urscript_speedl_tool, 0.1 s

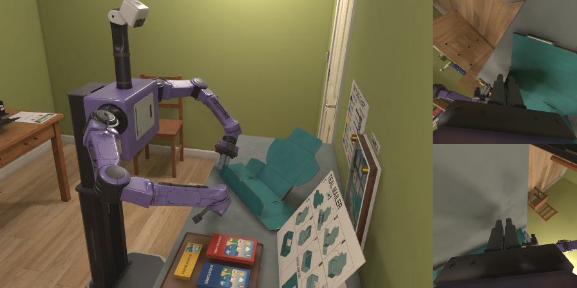R 2 765 1163, -7 66 75, -82 -47 33, 9. L 42 757 1463, -23 65 -73, 88 45 13, 11. Base. Camera 795, 1 40 92, 100 -2 0

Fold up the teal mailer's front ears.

speedl(in_tool([-0.027, -0.002, 0.000, 0.02, 0.02, 1.27]), a=5) # right
rq_move(229) # right
speedl(in_tool([-0.026, 0.004, 0.001, 0.01, 0.03, -1.25]), a=5) # left
rq_move(231) # left
set_base([0.000, 0.000, 0.00])
